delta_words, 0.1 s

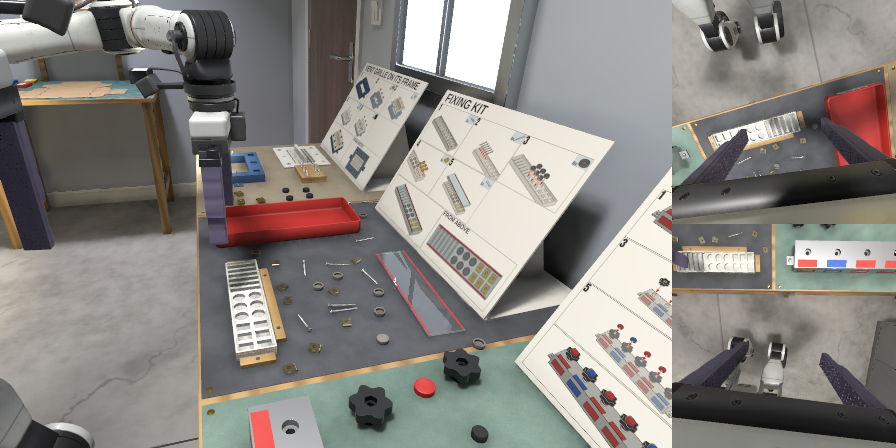R -265 198 294, 0 100 0, 15 0 -99, 128. L -169 293 621, 0 100 0, -15 0 99, 128. Base. Camera 412, 1 44 90, 100 -3 0

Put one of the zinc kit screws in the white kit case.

R right 1 near 1 tipaway 0 L right 1 near 1 tipaway 0 B541498437
